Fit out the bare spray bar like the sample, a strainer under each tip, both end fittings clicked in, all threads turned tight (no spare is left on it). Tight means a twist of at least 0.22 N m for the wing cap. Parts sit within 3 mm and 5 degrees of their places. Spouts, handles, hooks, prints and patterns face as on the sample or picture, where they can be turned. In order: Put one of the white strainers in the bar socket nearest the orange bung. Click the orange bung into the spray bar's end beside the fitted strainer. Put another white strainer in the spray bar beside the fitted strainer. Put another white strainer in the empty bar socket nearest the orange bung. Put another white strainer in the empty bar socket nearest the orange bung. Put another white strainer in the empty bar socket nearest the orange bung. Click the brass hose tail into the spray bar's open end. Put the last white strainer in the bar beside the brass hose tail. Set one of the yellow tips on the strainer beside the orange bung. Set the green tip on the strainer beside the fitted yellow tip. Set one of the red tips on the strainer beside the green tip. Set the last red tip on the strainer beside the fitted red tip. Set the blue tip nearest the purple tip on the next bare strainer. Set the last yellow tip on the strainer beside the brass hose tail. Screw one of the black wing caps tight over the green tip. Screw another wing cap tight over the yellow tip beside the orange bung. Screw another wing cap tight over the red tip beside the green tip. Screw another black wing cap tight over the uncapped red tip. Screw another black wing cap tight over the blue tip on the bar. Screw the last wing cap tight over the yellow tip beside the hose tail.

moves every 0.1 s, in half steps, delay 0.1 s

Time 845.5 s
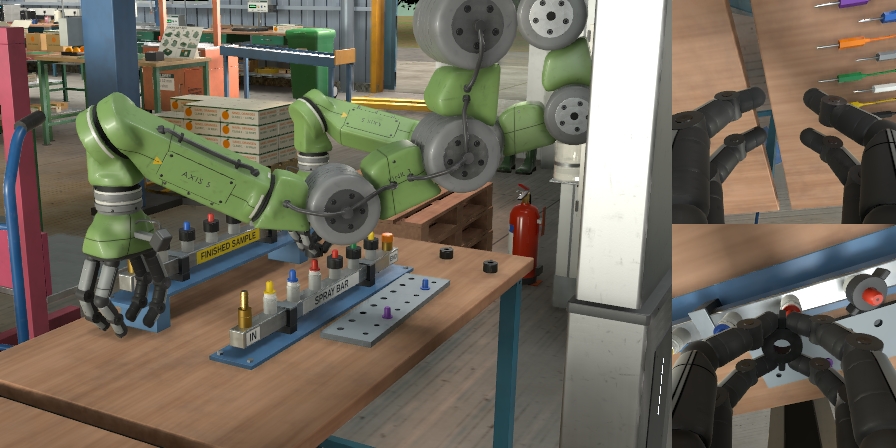C515 R491625671500600500566500575003t519489646i518509646m482510646r482487646e565569648 L433611532500600500437500423028t518522647i518478646m482478647r482522647e504574546

Rt499506497i500490496m500491496r500509496
hold
hold
R503506503
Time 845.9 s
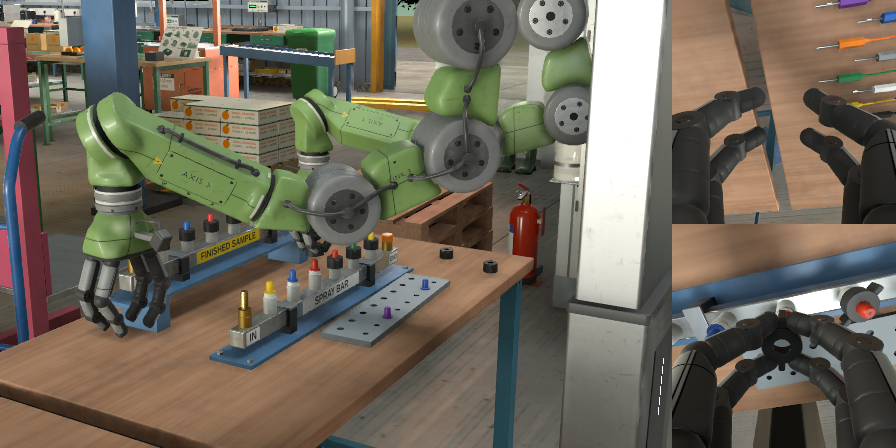C515 R492625671500600501565500576004t519489646i518509646m482511646r482487646e565569648 L433611532500600500437500423028t518522647i518478646m482478647r482522647e504574546

R504514504
R504524504
R504528501
R503530500
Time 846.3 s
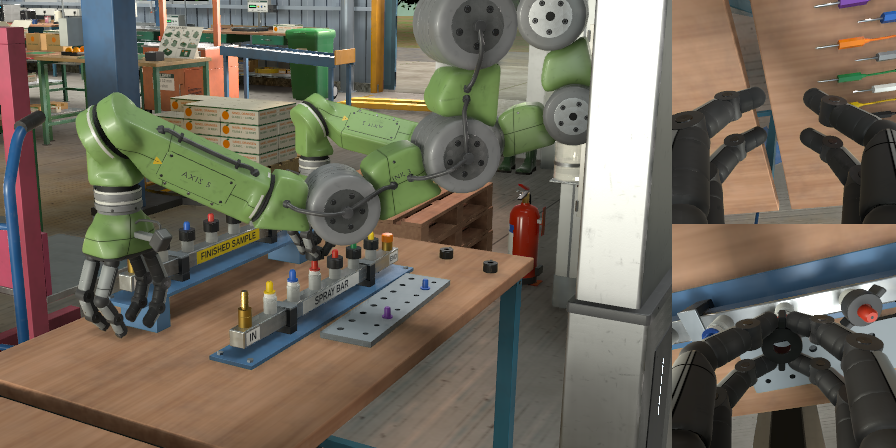C515 R492628672500600501565500576004t519489646i518509646m482511646r482487646e566571648 L433611532500600500437500423028t518522647i518478646m482478647r482522647e504574546

R503530500
R503526500
R504522501500504500500
R503512500500524500500
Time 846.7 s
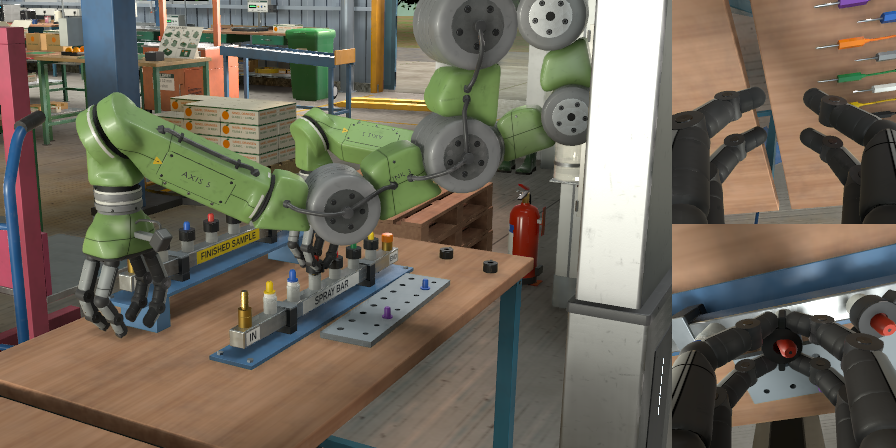C515 R492634672500600501565500576004t519489646i518509646m482511646r482487646e566573648 L433611532500600500437500423028t518522647i518478646m482478647r482522647e504574546

R503504497499546501500
R503504497499576501500t500507497i500488494m500489495r500510496
R503504497497598500500t500509497i500486494m500487495r500512496
R501504496499610499500t500510496i500485493m500486494r500513495
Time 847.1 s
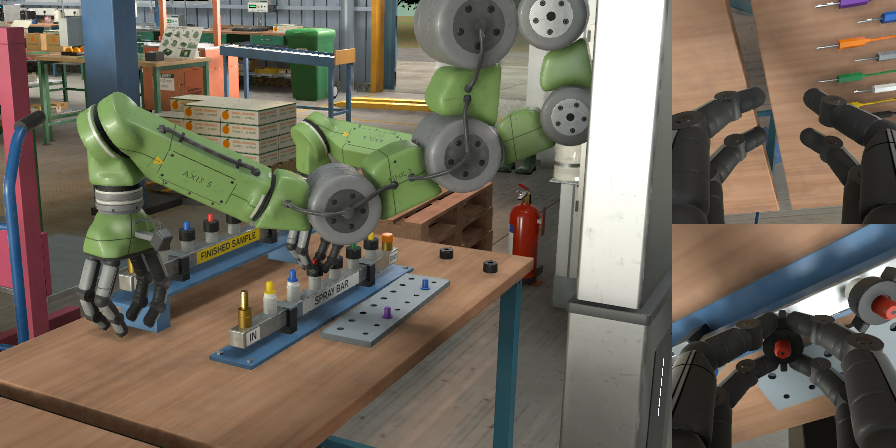C515 R492636672500600501585500552004t519489646i518509646m482511646r482488645e566575648 L433610532500600500437500423028t518522647i518478646m482478647r482522647e504574546

R501504496500612500500
R501504496500612500500r500513495
R501502496499612501500
R501502496499614501500
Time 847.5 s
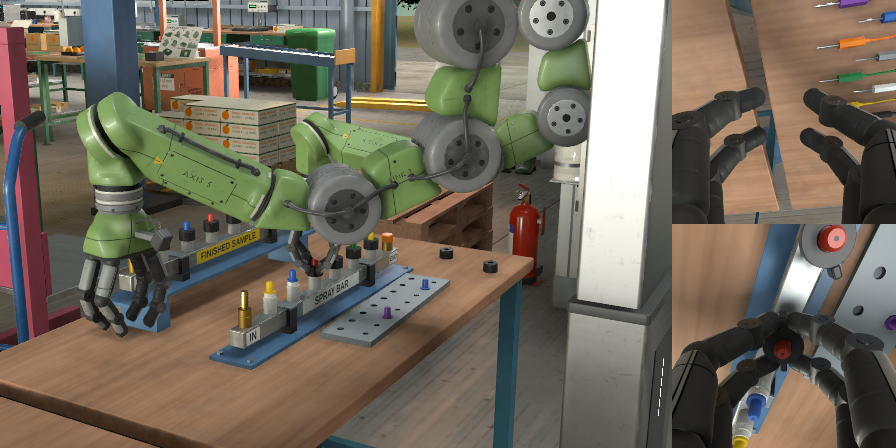C515 R492636672500600501597500476003t519490646i518509646m482511645r482488645e566578648 L433610532500600500437500423028t518522647i518478646m482478647r482522647e504574546

R500504497499614501500
R500504497499612499500
R500502497499612499500
R500502497500612500500
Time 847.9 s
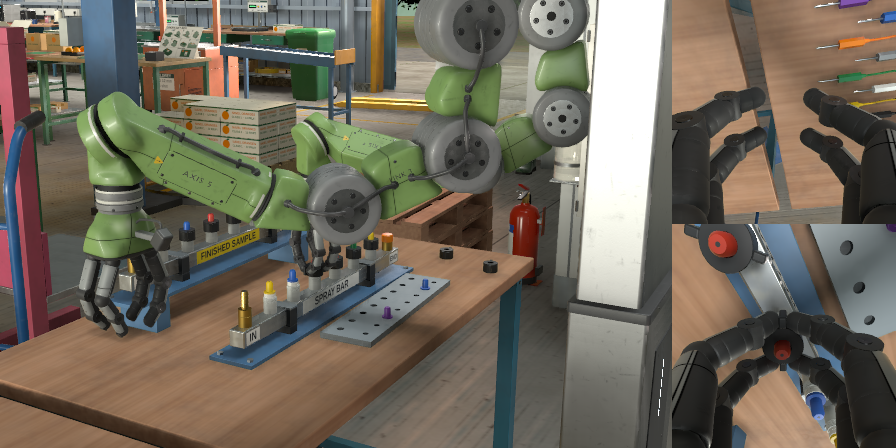C515 R492636672500600500550500413003t519490646i518509646m482510645r482488645e565581648 L433610532500600500437500423028t518522647i518478646m482478647r482522647e504574546

R500502497499612501500
R500502500499612501500
R500502500499612501500
R501502499500614500500
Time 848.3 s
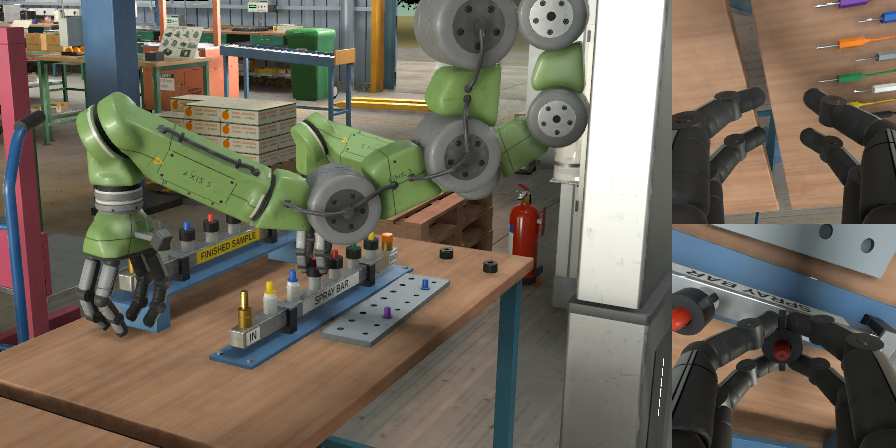C515 R492636672500600500462500407003t520490646i518509646m482510645r482488645e565584648 L433610532500600500437500423028t518522647i518478646m482478647r482522647e504574546

R501502499500612500500
R501502499499612501500
R501502499499614501500
R501502499499614501500
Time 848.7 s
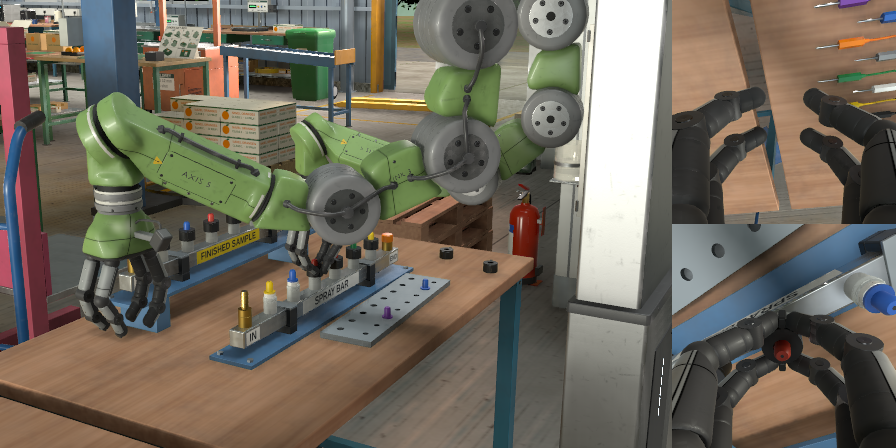C515 R491636672500600501411500454003t520490646i518509646m482510645r482488645e564586648 L433611532500600500437500423028t518522647i518478646m482478647r482522647e504574546

R503502497499612501500
R503502497499612501500
R503502497497610500500
R503502497497590500500
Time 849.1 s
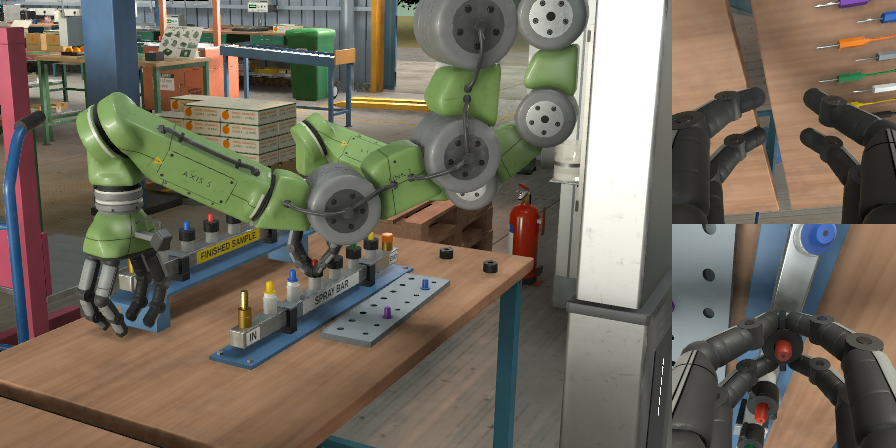C515 R491636672500600501409500542003t519490646i518509646m482510645r482488645e564589649 L433611532500600500437500423028t518522647i518478646m482478647r482522647e504574546

R503502497500566500500
R503502497500538500500
hold
hold
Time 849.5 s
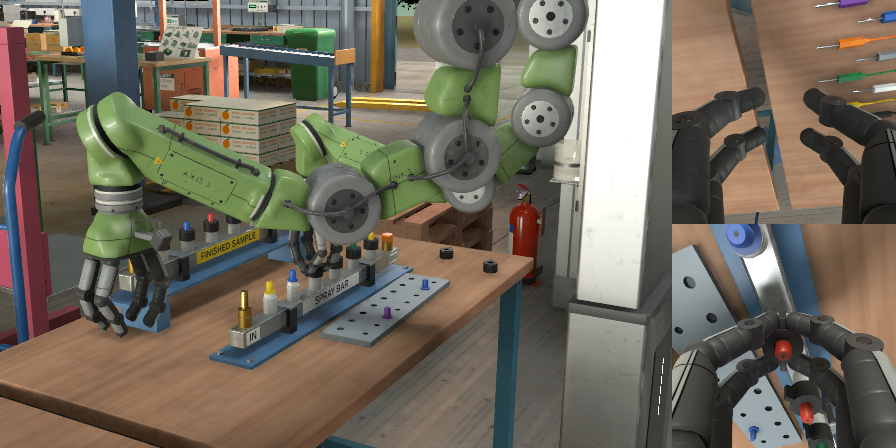C515 R491636672500600501432500573003t519490646i518509646m482510645r482488645e564589649 L433611532500600500437500423028t518522647i518478646m482478647r482522647e504574546

hold
R503500497t499505498i500492497m500493497r500507497
Rt500501500i500499500m500499500r500501500
R503498497t500499500i500501500m500501500r500499500
R503494497500498500500t500498500i500501500m500501500r500498500
R503484497500488500500t500498500i500501500m500501500r500498500
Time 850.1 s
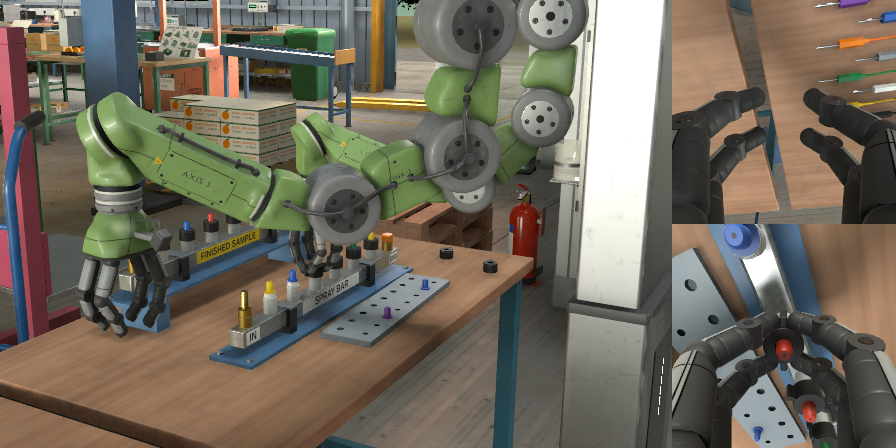C515 R492636672500600500433500574006t520489646i518511646m482513646r482487645e564589649 L433611532500600500437500423028t518522647i518478646m482478647r482522647e504574546

R501474499500474500500t500498500i500501499m500501499r500498500
R501468499500446500500
R503474497500418500500m500499499
R503486500500396500500t499498500i500503500m500501500
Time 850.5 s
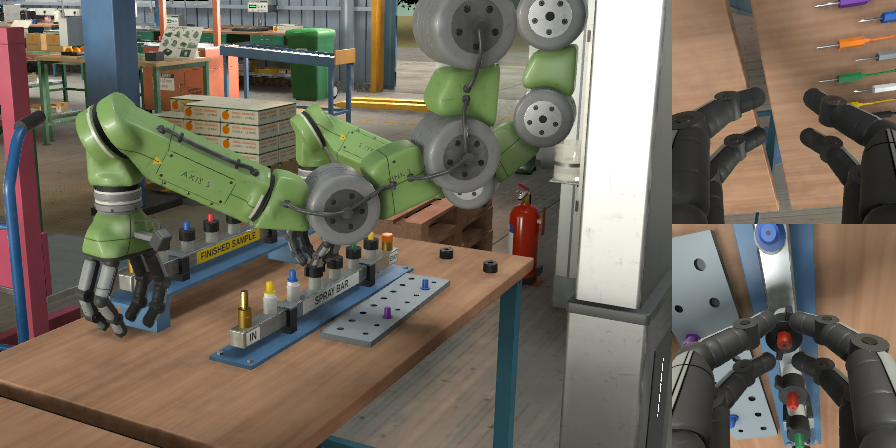C515 R492631671500600501415500552009t519487646i518512646m482514645r482485645e563588649 L433611532500600500437500423028t518522647i518478646m482478647r482522647e504574546

R501496501500384500500i500503501m500502501r500500501
R501498501500380500500i500503501
R501498501500380500500t500499501r500500501
R503500500500378500500
